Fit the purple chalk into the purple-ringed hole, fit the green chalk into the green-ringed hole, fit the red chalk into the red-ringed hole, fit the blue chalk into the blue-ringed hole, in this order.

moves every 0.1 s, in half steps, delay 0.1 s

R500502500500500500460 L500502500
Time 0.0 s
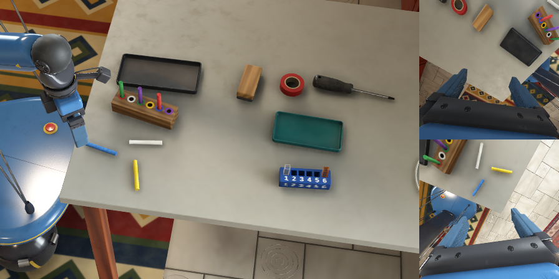C556 R436815466506600498545496411094e362779497 L512794565502600499404502473094e438762587

R504504505500496500460
R510506514500490500460
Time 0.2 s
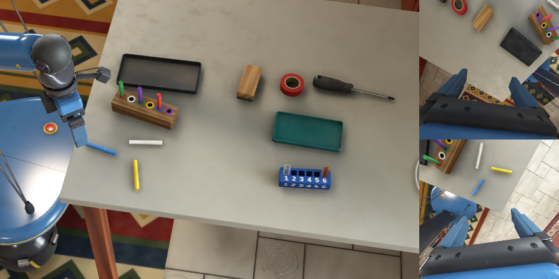C556 R437815467506600498546496411088e362779497 L512794565502600499404502473094e438762587

R524512533499478502460
R539518550498464503460
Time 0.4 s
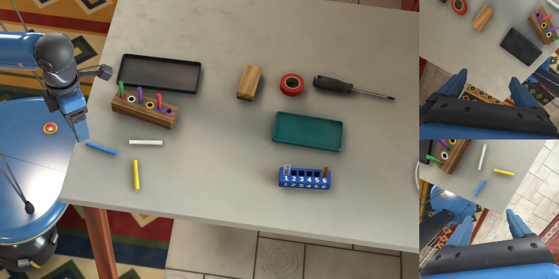C556 R439816470505600498553496415060e363778497 L512794565502600499404502473094e438762587

R550522565498452503500
R559526578501444503500
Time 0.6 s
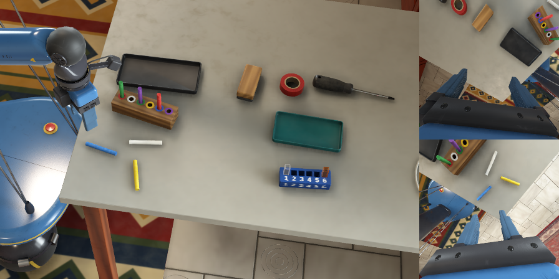C556 R445819477504600498567496426034e367778497 L512793565502600499404502473094e438762587

R564528584501440503500
R566528585501438503500
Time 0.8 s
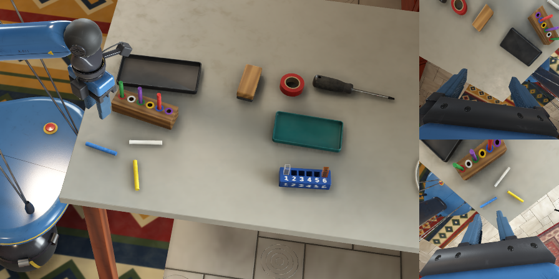C556 R452822486503600499582497443034e372777497 L512794565502600499404502473094e438762587

R564526584501438503500
R562526580501442503500
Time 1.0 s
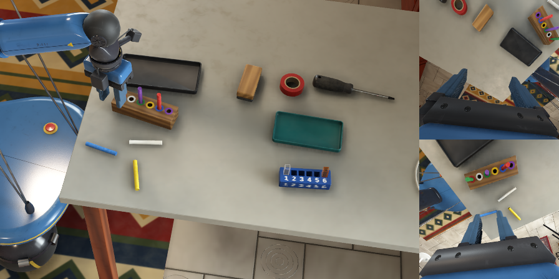C556 R459825495501600499593498464034e378776499 L512794565502600499404502473094e438762587

R554528570502448501500
R543526558502458501500
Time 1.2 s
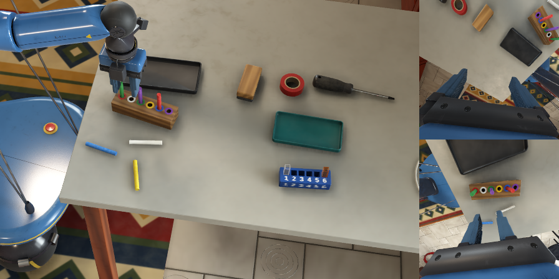C556 R465828503501600499599499484034e385774501 L512794565502600499404502473094e438762587

R531524540502470501500
R517522521500484500500
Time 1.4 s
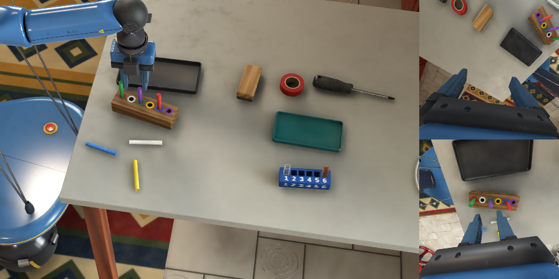C556 R469830508500600500600500496034e389773502 L512794565502600499404502473094e438762587

R506516509501494498500
hold
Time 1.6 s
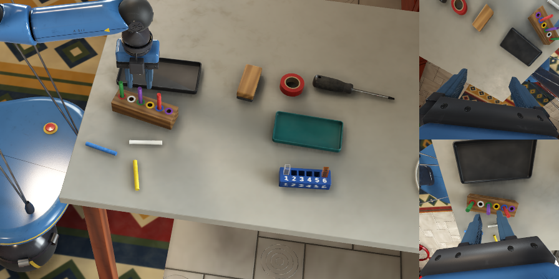C556 R469832509500600500600500499034e390772503 L512794565502600499404502473094e438762587

hold
R500502500500500500500
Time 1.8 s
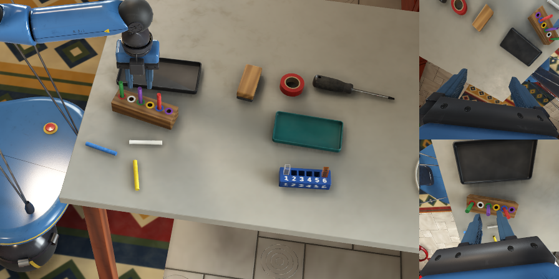C556 R469832509500600500600500499034e390772502 L512794565502600499404502473094e438762587

R500502500
hold
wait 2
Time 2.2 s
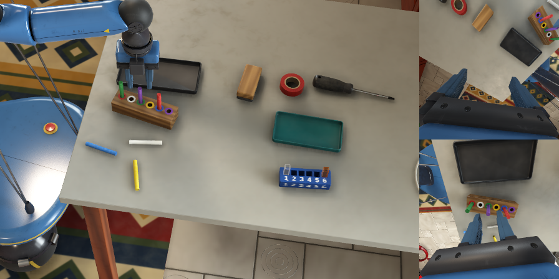C556 R469832509500600500600500499034e390772502 L512794565502600499404502473094e438762587

R500504500
hold
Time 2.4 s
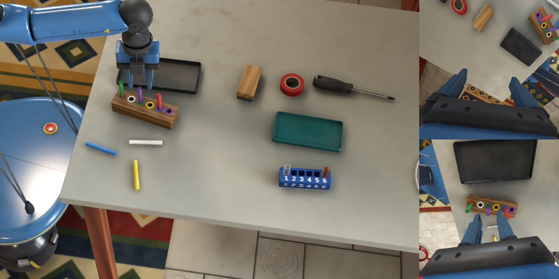C556 R469832509500600500600500499034e390772502 L512794565502600499404502473094e438762587

hold
R500504500
R497514501
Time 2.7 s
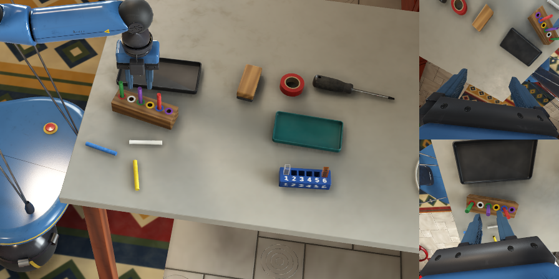C556 R469832509500600500600500499034e390772502 L512794565502600499404502473094e438762587

R497526501
R497538501
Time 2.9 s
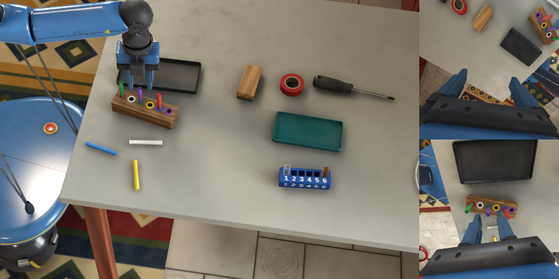C556 R469834509500600500600500499034e390772502 L512794565502600499404502473094e438762587

R500544500
R500548500
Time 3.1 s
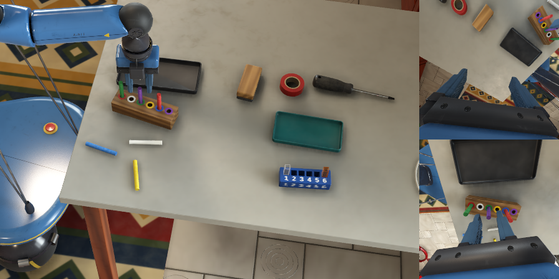C556 R469838509500600500600500499034e390772503 L512794565502600499404502473094e438762587

R500546500500500500473
R500538500
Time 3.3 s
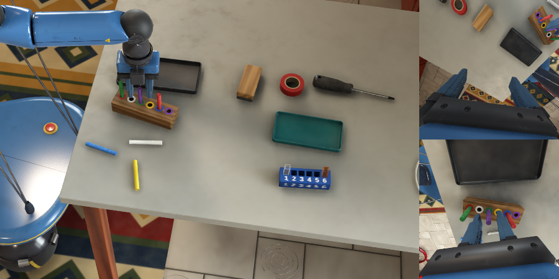C556 R469844509500600500600500499034e391772503 L512794565502600499404502473094e438762587

R500526500
R500514500
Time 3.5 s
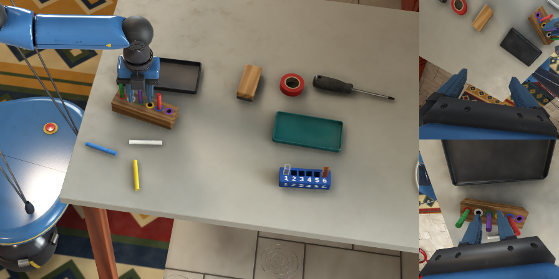C556 R469847509500600500600500499026e392771503 L512794565502600499404502473094e438762587

hold
hold
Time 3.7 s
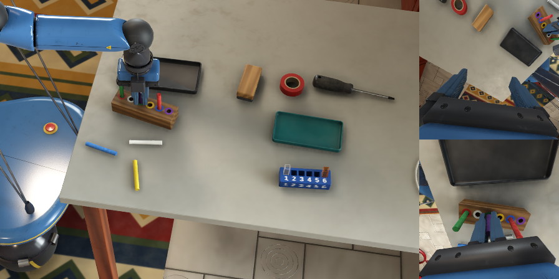C556 R469848509500600500600500499009e392771503 L512794565502600499404502473094e438762587

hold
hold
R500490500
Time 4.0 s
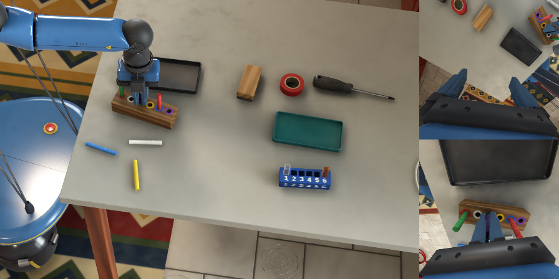C556 R469848509500600500600500499009e392771503 L512794565502600499404502473094e438762587

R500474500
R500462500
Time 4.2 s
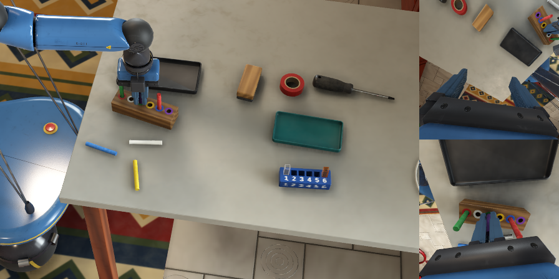C556 R469846509500600500600500499009e391772503 L512794565502600499404502473094e438762587

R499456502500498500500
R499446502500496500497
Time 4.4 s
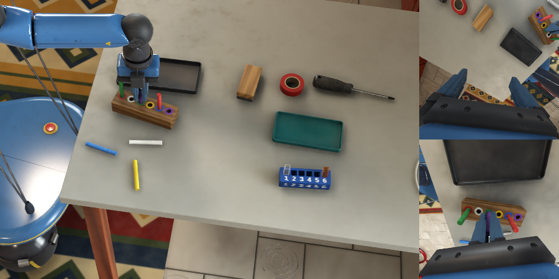C556 R469840510500600500600500500010e390772503 L512794565502600499404502473094e438762587

R501436498500492500500
R508420496500482500500
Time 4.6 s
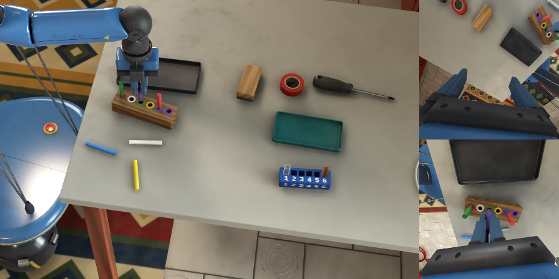C556 R469832509501600500600499503009e389773502 L512794565502600499404502473094e438762587

R516408494500472500500
R532420488499458502500
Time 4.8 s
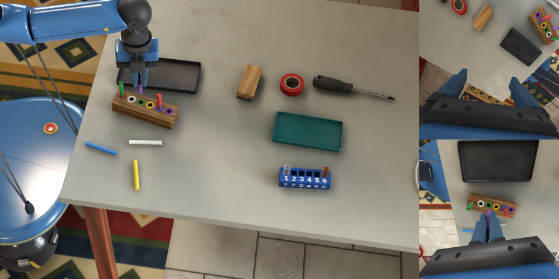C556 R470825509501600500600499510009e391772502 L512794565502600499404502473094e438762587

R547446484499442502500
R556484482502434501500
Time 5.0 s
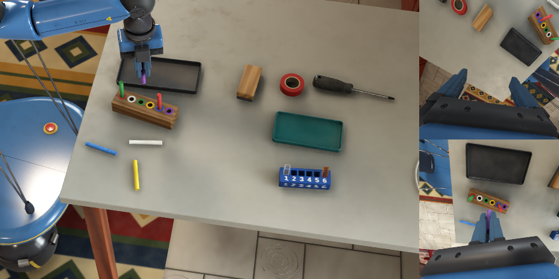C556 R476815507501600500594500534009e397769502 L512793565502600499404502473094e438762587

R558520479500432500500
R546560482500442500500
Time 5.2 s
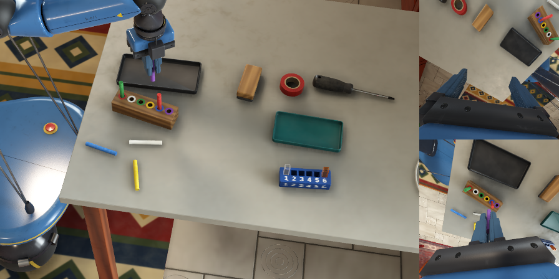C556 R481816505500600500586500552009e402766501 L512794565502600499404502473094e438762587

R531586490500456500500
R516590494498472499500
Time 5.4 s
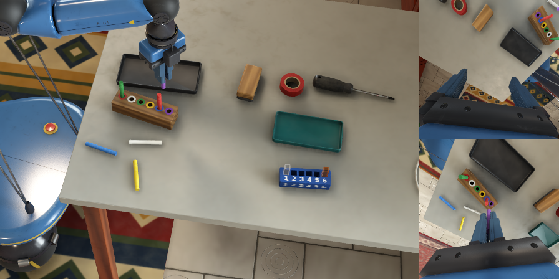C556 R485824504500600501573500568009e406764501 L512794565502600499404502473094e438762587

R505578496498484499500
R501558498499492497500
